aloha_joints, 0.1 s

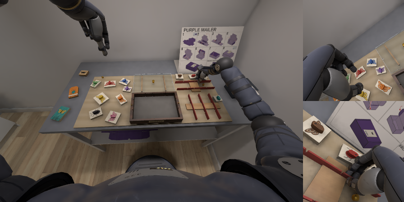R joints 40 46 -28 87 44 -71 19, 631 -369 32, 0 0 -100, 100 -2 0, 0, tips 15 41 124, 24 54 125, 6 54 125, -10 40 63, -21 39 57. L joints 117 41 -79 113 85 -96 71, 481 129 348, 0 0 -100, -100 0 0, 14, tips 15 -26 124, 15 -66 126, 6 -44 74, -10 -40 66, -21 -39 60. Torso joints 622. Base. Camera 123 -5 524, 58 -4 -81, -6 -100 0
[2.043, 0.723, -1.387, 1.977, 1.478, -1.684, 1.237, 0.14, 0.015, -0.026, 0.124, 0.015, -0.066, 0.126, 0.006, -0.044, 0.074, -0.010, -0.040, 0.066, -0.021, -0.039, 0.060, 0.694, 0.806, -0.491, 1.516, 0.765, -1.233, 0.330, 0.00, 0.015, 0.041, 0.124, 0.024, 0.054, 0.125, 0.006, 0.054, 0.125, -0.010, 0.040, 0.063, -0.021, 0.039, 0.057, 0.622, 0.000, 0.000, 0.000]

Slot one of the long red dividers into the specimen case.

[2.043, 0.723, -1.387, 1.977, 1.478, -1.684, 1.237, 0.15, 0.015, -0.026, 0.124, 0.015, -0.067, 0.126, 0.006, -0.044, 0.074, -0.010, -0.040, 0.066, -0.021, -0.039, 0.059, 0.701, 0.807, -0.490, 1.519, 0.767, -1.243, 0.330, 0.00, 0.017, 0.056, 0.118, 0.022, 0.045, 0.122, 0.005, 0.046, 0.122, -0.010, 0.040, 0.061, -0.020, 0.039, 0.054, 0.622, 0.000, 0.000, 0.000]
